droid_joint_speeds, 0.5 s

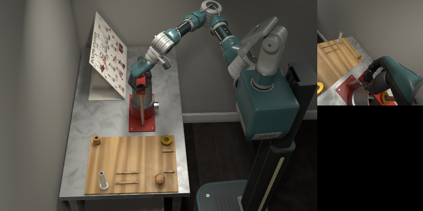R joints 119 79 -110 125 77 -63 38, 474 -247 284, 0 0 -100, 98 22 0, 28, tips 15 24 124, 24 67 125, 7 67 126, -10 40 66, -21 39 60. Torso joints 685. Base. Camera 518 886 1428, -7 -66 -75, -99 11 0

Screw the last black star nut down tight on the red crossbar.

[0.10, -0.14, -0.11, 0.10, -0.29, -0.29, 0.82, 0.91, 0.004, 0.042, -0.009, -0.001, -0.012, -0.005, -0.002, -0.014, -0.006, 0.000, 0.000, -0.006, 0.001, 0.000, -0.005, 0.000, 0.000, 0.000, 0.000]
